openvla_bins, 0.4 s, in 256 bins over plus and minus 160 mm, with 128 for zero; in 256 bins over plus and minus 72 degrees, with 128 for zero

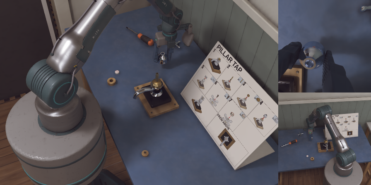R 134 -166 1591, 0 64 77, 97 -18 14, 50. Base. Camera 2000, -1 -64 -77

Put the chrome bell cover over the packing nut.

118 130 50 128 128 127 113 128 128 128
